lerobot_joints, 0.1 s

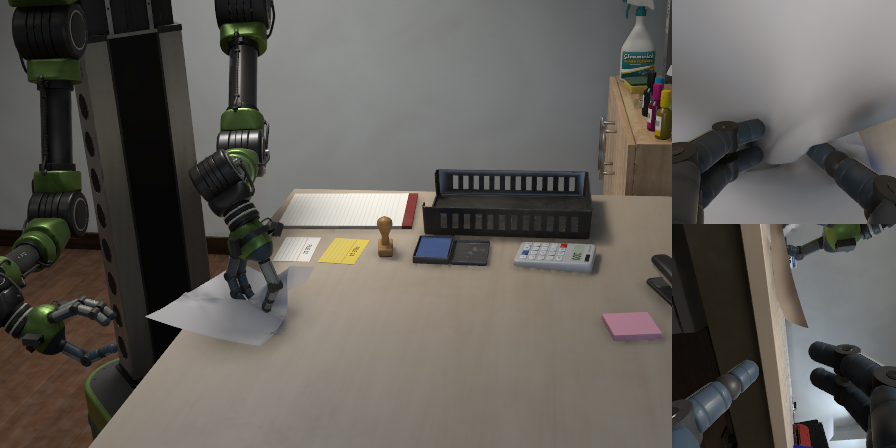R joints 38 12 83 -130 89 97, 595 -345 15, 70 72 0, 0 0 100, 39, tips 0 -29 146, 12 28 147, -12 28 147. L joints -33 37 70 -30 -80 -132, 647 -84 16, 1 0 -100, 96 29 1, 31, tips 0 25 144, 12 -23 145, -12 -23 145. Torso joints 462. Camera 1964 -700 714, -80 48 -36, 53 84 -6
{"right_j1.pos": 38.5, "right_j2.pos": 11.6, "right_j3.pos": 83.4, "right_j4.pos": -130.2, "right_j5.pos": 88.8, "right_j6.pos": 97.5, "right_grip.pos": 31, "right_thumb_x.pos": 0.0, "right_thumb_y.pos": -28.8, "right_thumb_z.pos": 145.5, "right_index_x.pos": 11.5, "right_index_y.pos": 27.6, "right_index_z.pos": 146.9, "right_middle_x.pos": -11.5, "right_middle_y.pos": 27.8, "right_middle_z.pos": 146.9, "left_j1.pos": -33.3, "left_j2.pos": 36.7, "left_j3.pos": 70.2, "left_j4.pos": -30.4, "left_j5.pos": -79.9, "left_j6.pos": -131.7, "left_grip.pos": 25, "left_thumb_x.pos": 0.0, "left_thumb_y.pos": 25.3, "left_thumb_z.pos": 144.2, "left_index_x.pos": 11.5, "left_index_y.pos": -22.9, "left_index_z.pos": 145.1, "left_middle_x.pos": -11.5, "left_middle_y.pos": -23.0, "left_middle_z.pos": 145.2, "t1.pos": 462.4}

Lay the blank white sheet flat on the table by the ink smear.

{"right_j1.pos": 38.5, "right_j2.pos": 11.6, "right_j3.pos": 83.4, "right_j4.pos": -130.2, "right_j5.pos": 88.8, "right_j6.pos": 97.5, "right_grip.pos": 31, "right_thumb_x.pos": 0.0, "right_thumb_y.pos": -29.3, "right_thumb_z.pos": 146.2, "right_index_x.pos": 11.5, "right_index_y.pos": 27.9, "right_index_z.pos": 147.0, "right_middle_x.pos": -11.5, "right_middle_y.pos": 28.1, "right_middle_z.pos": 146.9, "left_j1.pos": -33.8, "left_j2.pos": 36.7, "left_j3.pos": 71.7, "left_j4.pos": -29.5, "left_j5.pos": -80.5, "left_j6.pos": -133.7, "left_grip.pos": 27, "left_thumb_x.pos": 0.0, "left_thumb_y.pos": 25.5, "left_thumb_z.pos": 144.5, "left_index_x.pos": 11.5, "left_index_y.pos": -23.7, "left_index_z.pos": 145.7, "left_middle_x.pos": -11.5, "left_middle_y.pos": -24.1, "left_middle_z.pos": 146.0, "t1.pos": 462.3}
